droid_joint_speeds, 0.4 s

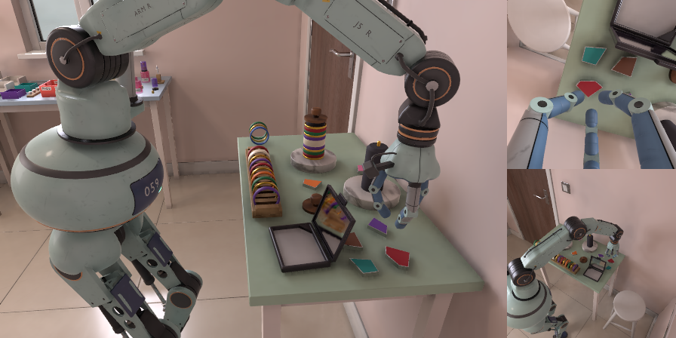R joints 7 53 65 2 57 -106, 615 -81 115, -2 1 -100, -14 99 1, 23, tips 0 -20 147, 17 10 147, -16 9 147. Torso joints 287. Base. Camera 480 -665 494, -20 86 -46, 98 22 -2

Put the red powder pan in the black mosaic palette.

[-0.05, 0.16, -0.20, -0.04, 0.04, 0.91, 0.66, 0.000, -0.011, 0.003, 0.000, 0.000, 0.000, 0.000, 0.000, 0.000, 0.000, 0.000, 0.000, 0.000]
